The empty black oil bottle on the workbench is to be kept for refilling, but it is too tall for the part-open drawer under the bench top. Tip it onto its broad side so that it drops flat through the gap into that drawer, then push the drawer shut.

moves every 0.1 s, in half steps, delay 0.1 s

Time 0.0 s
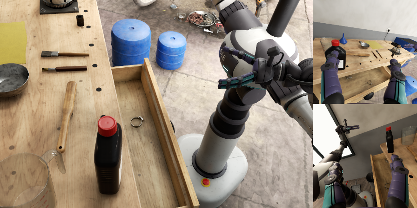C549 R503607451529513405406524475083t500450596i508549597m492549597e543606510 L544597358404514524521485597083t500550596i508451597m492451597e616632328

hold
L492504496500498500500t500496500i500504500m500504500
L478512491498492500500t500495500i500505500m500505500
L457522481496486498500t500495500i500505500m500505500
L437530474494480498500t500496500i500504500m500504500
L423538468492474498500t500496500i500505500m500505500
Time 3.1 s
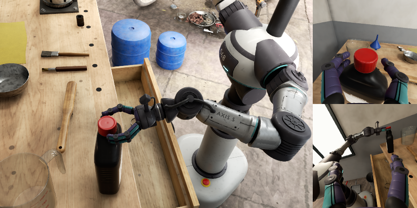C549 R503607451529513405406524475083t500450596i508549597m492549597e543606510 L485622334406517472472500596053t500534596i508470597m492470597e579622334

Lt500496500i500505500m500505500
Lt500496500i500505500m500505500
Lt500497500i500505500m500505500
Lt500497500i500505500m500505500
Lt500496500i500505500m500505500
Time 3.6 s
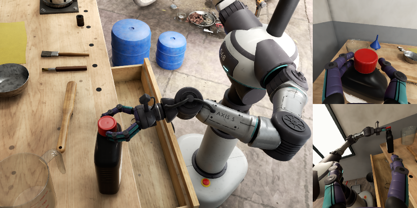C549 R503607451529513405406524475083t500450596i508549597m492549597e543606510 L485621334406517472472500596041t500529596i508477597m492477597e579622334

Lt500495500i500505500m500505500
L502496500t500500499i500505500m500503500
L504482500t500492499i500506499m500506499
L506466502t500478494i500515495m500516495
L510450510496502496500t500466485i500523490m500524490
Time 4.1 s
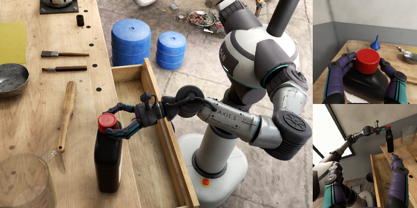C549 R503607451529513405406524475083t500450596i508549597m492549597e543606510 L486620334406517472472500596036t500528596i508481597m492480597e580622334

L515446518492506490500t500465482i500526488m500526488
L517466528487512482500t500465482i500527487m500528487e504480506
L519492533483514476500i500528487
L517508538479516475500t500466483
L517512540479518473500
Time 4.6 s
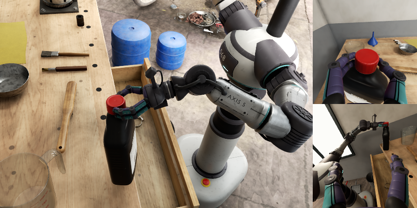C549 R503607451529513405406524475083t500450596i508549597m492549597e543606510 L490611340407529478481514597032t500525595i508481597m492481597e581616335

L517512540479516473500
L517514540479516473500
L515514540481516473500
L515514540481516473500
L515518540479518475500
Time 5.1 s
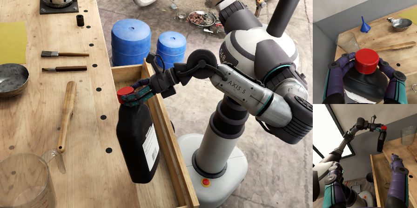C549 R503607451529513405406524475083t500450596i508549597m492549597e543606510 L494616351414549485503534594032t500525595i508481597m492481597e580611337

L513522538479518475500
L511524538481516473500
L511526540481516473500
L511528540479516473500
L511530538479516473500
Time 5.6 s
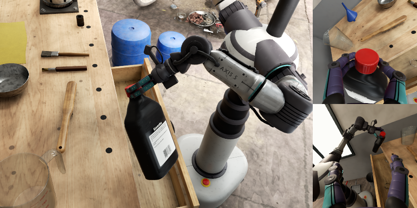C549 R503607451529513405406524475083t500450596i508549597m492549597e543606510 L497623362426566487528547584032t500525595i508481597m492481597e577608341

L509534538479516475500
L507536538481518475500e473500521
L507538538481518473500e469502523
L507540538479516473500
L507542540479516473500
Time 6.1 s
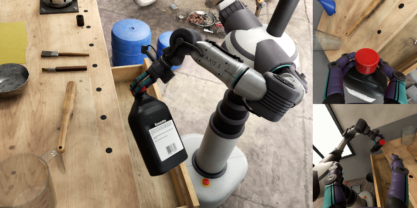C549 R503607451529513405406524475083t500450596i508549597m492549597e543606510 L500633372443581484553551567032t500525595i508481597m492481597e570606347

L505542540479516473500
L505544538479516475500
L505546536479516475500
L505546538479518473500
L505548538479516473500
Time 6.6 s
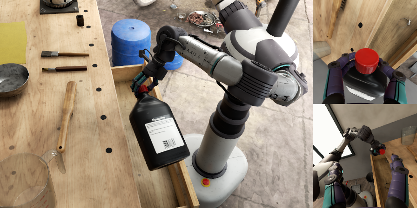C549 R503607451529513405406524475083t500450596i508549597m492549597e543606510 L501645383461589474575546548032t500525595i508481597m492481597e562606357

L503550538481516475500e465522543
L503550538481516475500e465528545
L505546534481516475500
L505542532483514478500
L503532524488510484500
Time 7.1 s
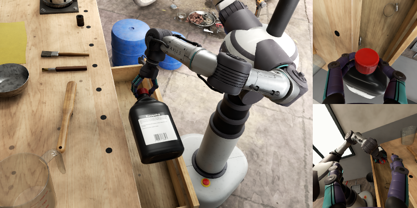C549 R503607451529513405406524475083t500450596i508549597m492549597e543606510 L502659392479591463590532528032t500525595i508481597m492481597e552611369

L500520514492506488500
L500508506
L502502502
L502500500498500500500
L500498500
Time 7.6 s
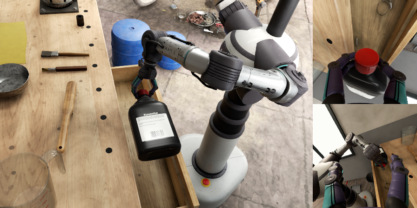C549 R503607451529513405406524475083t500450596i508549597m492549597e543606510 L503663395484590460593527523032t500525595i508481597m492481597e549614375

hold
L500502500
L500516498
L500534498500502500500
L500550498
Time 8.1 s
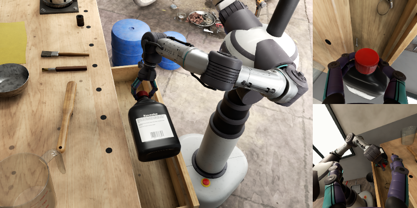C549 R503607451529513405406524475083t500450596i508549597m492549597e543606510 L502665395484590459594527523032t500525595i508481597m492481597e549615375

L500560498e490532498
L498564500498500500500e488540502
L498566500
L498568500
L498568500
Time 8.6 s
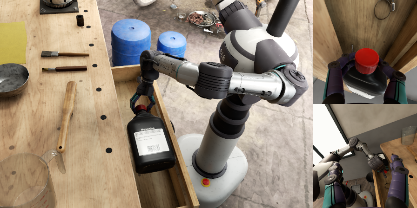C549 R503607451529513405406524475083t500450596i508549597m492549597e543606510 L502682395484589458594527522032t500525595i508481597m492481597e546624376

L498566500
L498564500
L496564498t500466484m500529486e496546510
L498560498e498546510
L500548500e502536506
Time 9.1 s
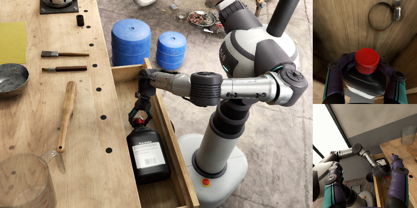C549 R503607451529513405406524475083t500450596i508549597m492549597e543606510 L501699395484589459594527522032t500525595i508481597m492481597e545635379

L498532500e500524510
L500516500e500512506
hold
hold
hold
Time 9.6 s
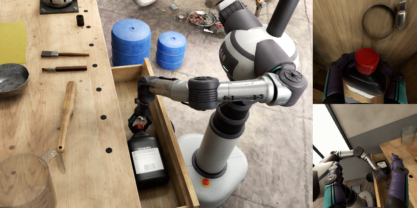C549 R503607451529513405406524475083t500450596i508549597m492549597e543606510 L501707395484589459594527522032t500525595i508481597m492481597e544641381

hold
hold
Lt500481495i500516495m500516495
Lt500501500i500501500m500501500
Li500499500m500499500
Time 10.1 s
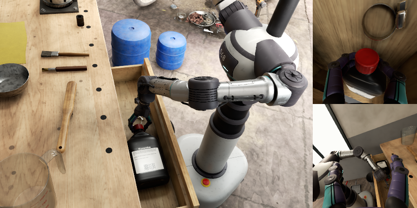C549 R503607451529513405406524475083t500450596i508549597m492549597e543606510 L501707395483589459594527522033t500525596i508481597m492481597e544641381

L500500500
Lt500499500i500499500m500499500
Lt500500499i500499500
Lt500504500i500495500m500495500
Lt500509500i500488499m500490499
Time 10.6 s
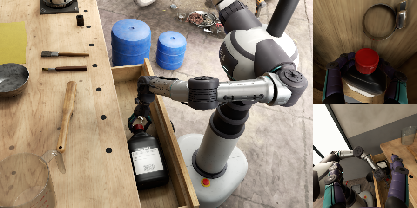C549 R503607451529513405406524475083t500450596i508549597m492549597e543606510 L501707395483589458594527522038t500527596i508479597m492478597e544641381

Li500489500m500490500
Lt500505501i500493500
Lt500500501m500496500
Lt500498500
hold
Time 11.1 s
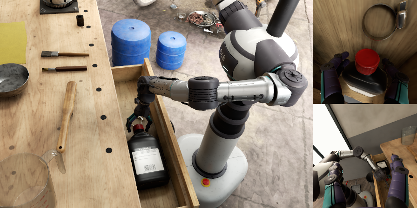C549 R503607451529513405406524475083t500450596i508549597m492549597e543606510 L501707395483589458594527522056t500535596i508468597m492468597e544641381

hold
L500498500
hold
L502490504
L504476510
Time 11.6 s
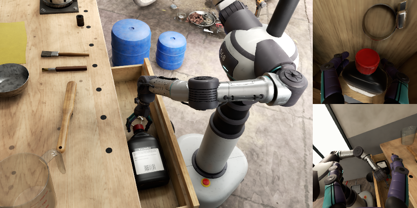C549 R503607451529513405406524475083t500450596i508549597m492549597e543606510 L501706395483589458594527522054t500533596i508468597m492467597e544641381

L506454514502502502500t500496500i500503500m500503500
L508430516504502504500t500493500i500507500m500506500
L512414516506504506500t500490500i500510500m500509500
L518404515510506508500t500490500i500512500m500511500e513432468
L533410521514508512500i500512500m500512500e519438459
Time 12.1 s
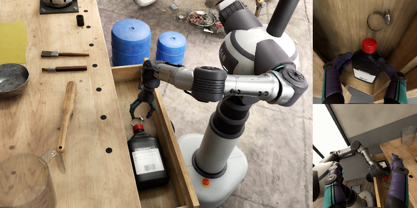C549 R503607451529513405406524475083t500450596i508549597m492549597e543606510 L503689399479590462593530520040t500526596i508475597m492474597e545629378

L557430532516510516500t500492500i500511500m500512500e523444461
L577458544519512517500t500495500i500505500m500506500e523452469
L589484549521514517500t500495500i500504500m500506500e515470480
L589510549521514519500t500495500e506488496
L581534548517512526500t500496499i500504499m500504499e493508518
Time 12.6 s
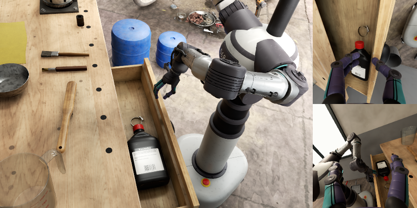C549 R503607451529513405406524475083t500450596i508549597m492549597e543606510 L521677410461590481589542516019t500517596i508486597m492486597e550616369

L563560540511508530500t500486495i500512496m500511496e477534543
L537584527505506532500t500499500i500501500m500500499e470562555
L513598518499504532500i500498501m500498501
L498600510497500530500
L482580503497500528500
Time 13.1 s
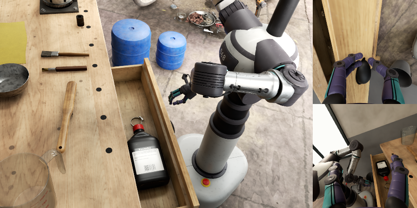C549 R503607451529513405406524475083t500450596i508549597m492549597e543606510 L531697418436576488575565513011t500512595i508490596m492489596e545627380

L462548495499500522500m500499500
L446522490499500518500i500499500
L434508484497500518500
L421502480495500520500
L409504477497500522500i500495501m500493502
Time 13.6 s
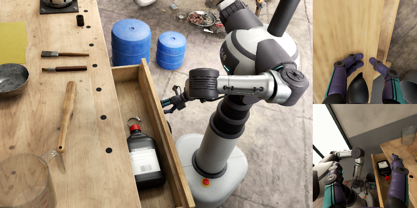C549 R503607451529513405406524475083t500450596i508549597m492549597e543606510 L519706416422561486560579511009t500513596i508492595m492494595e544638386

L405502477497500524500i500494502m500491503
L407500475495500524500i500492502m500490503
L407500475497500520500i500491503m500488504
L405500475496498516500i500489504m500486505
L407498475498498510500i500488504m500485505
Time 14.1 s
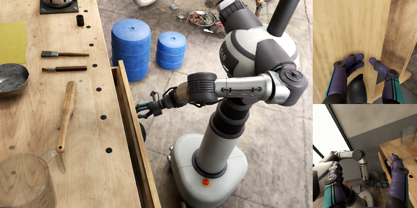C549 R503607451529513405406524475083t500450596i508549597m492549597e543606510 L498707411412545485544589508008t500513596i508493594m492495594e544642386

L409496475i500488504m500484505
L419496478500500502500i500487503m500483504
L435494482i500487503m500483504
L452496485i500487503m500483504
L462496489m500483504
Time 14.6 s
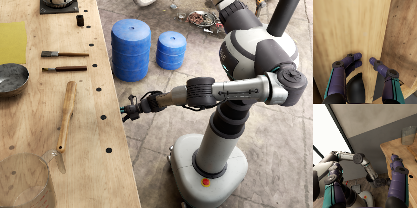C549 R503607451529513405406524475083t500450596i508549597m492549597e543606510 L477707405410541484540591507012t500513596i508489596m492491596e545649388

L468496489m500483504
L470496491i500489503
L476494493m500483503
L486494494m500483503
hold
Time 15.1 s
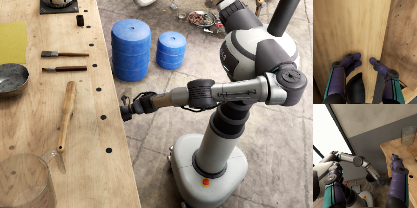C549 R503607451529513405406524475083t500450596i508549597m492549597e543606510 L471707404410541484540591507012t500513596i508489596m492491596e547653391

Lm500480504
Li500487504m500479504
hold
Lm500478504
L500496496
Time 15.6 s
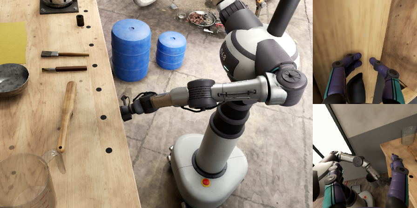C549 R503607451529513405406524475083t500450596i508549597m492549597e543606510 L471707404410541484540591507012t500513596i508489596m492491596e547653391

L514492500t500501500i500485503m500476503
L538486507t500504500i500483501m500473501
L564482512t500508500i500487499m500475498
L577482518t500510500i500497498m500495498
L577482518t500511500i500499498m500505498
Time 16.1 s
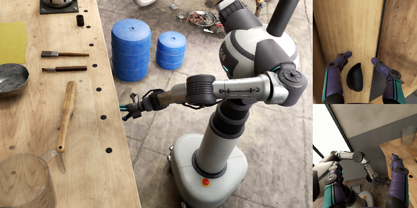C549 R503607451529513405406524475083t500450596i508549597m492549597e543606510 L481704406410541484540591507040t500518596i508472599m492463598e545646387

L562486514t500512500i500497498m500506499
L544490509t500512500i500493499m500500499
L524494505t500512500i500490500m500494500
Lt500512500i500489500m500491500
L502500502t500512500i500489500m500489500
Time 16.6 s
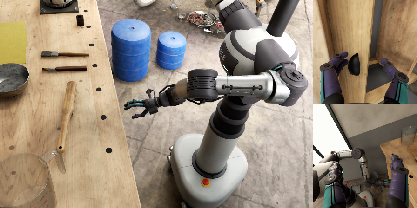C549 R503607451529513405406524475083t500450596i508549597m492549597e543606510 L494702409410541484540591507059t500535596i508465597m492465597e544639386

Lt500510501i500488500m500488500
Lt500508500i500491500m500491500
Lt500505500
hold
hold
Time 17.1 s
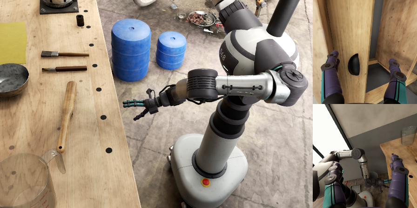C549 R503607451529513405406524475083t500450596i508549597m492549597e543606510 L494702410410541484540591507083t500549596i508451597m492451597e544639386

hold
hold
hold
hold
hold
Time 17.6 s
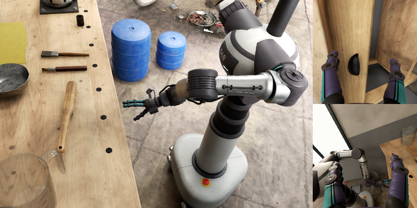C549 R503607451529513405406524475083t500450596i508549597m492549597e543606510 L494702410410541484540591507083t500550596i508451597m492451597e544639386

hold
hold
hold
hold
hold
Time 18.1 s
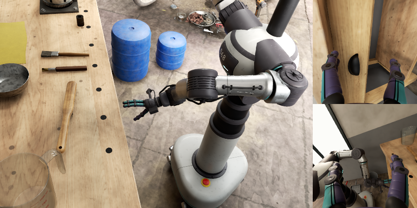C549 R503607451529513405406524475083t500450596i508549597m492549597e543606510 L494702410410541484540591507083t500550596i508451597m492451597e544639386

done
